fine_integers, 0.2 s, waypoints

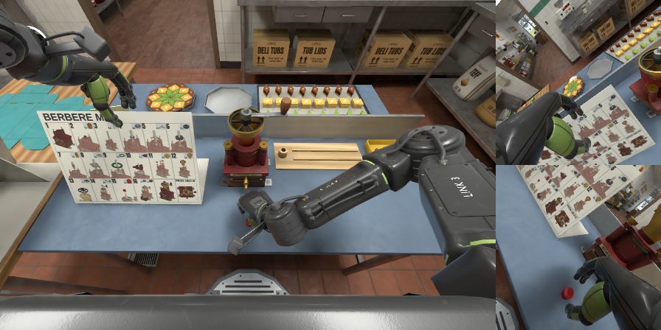R 309 -5 50, 0 0 -100, 87 50 0, 46, tips 15 16 124, 23 77 126, 6 77 125, -10 40 66, -21 39 60. L 430 267 342, 0 0 -100, -100 1 0, 43, tips 15 -18 124, 24 -75 126, 6 -76 125, -10 -40 66, -22 -39 59. Base. Head 0 54. Camera 95 2 618, 58 0 -81, 0 -100 0
30872,-472,5019,15673,27180,-17,4646,1532,1583,12410,2319,7744,12570,633,7713,12496,-1007,4025,6611,-2094,3900,5956,43019,26689,34189,22126,-22293,-36,4270,1507,-1784,12444,2364,-7516,12556,626,-7593,12481,-1006,-3989,6626,-2171,-3929,5915,0,0,0,15,9491

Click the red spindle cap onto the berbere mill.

30962,-505,2032,15591,27226,-7,3628,1532,2083,12410,2378,7166,12511,633,7298,12496,-1011,3978,6579,-2061,3911,5962,43027,26624,34204,22160,-22239,-90,4303,1620,-1629,12426,2367,-7594,12555,623,-7588,12485,-1008,-3994,6642,-2152,-3927,5916,3,-10,3,-16,9485
